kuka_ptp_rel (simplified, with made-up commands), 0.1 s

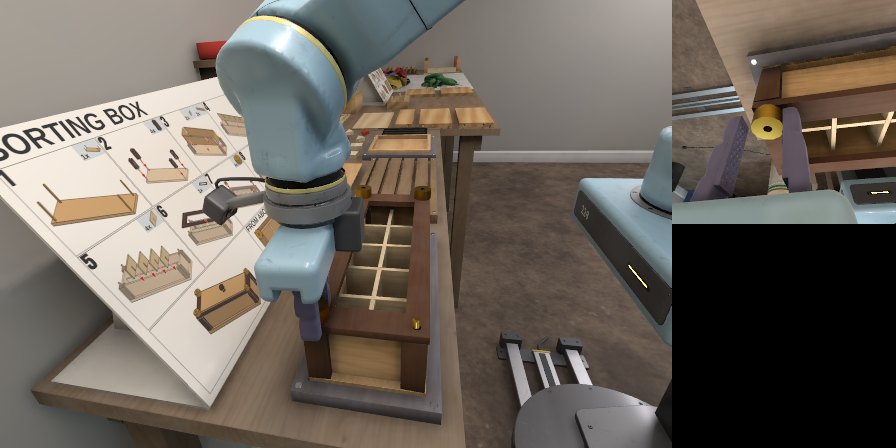R joints -62 55 -48 91 29 66 157, 533 315 82, -1 1 -100, 5 -100 -1, 32. Torso joints 528. Base. Camera 443 574 297, 23 -86 -46, -97 -22 -7

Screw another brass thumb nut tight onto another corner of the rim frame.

PTP_REL {A1 1.88, A2 -0.99, A3 3.28, A4 -0.67, A5 -2.53, A6 -1.44, A7 -9.29}
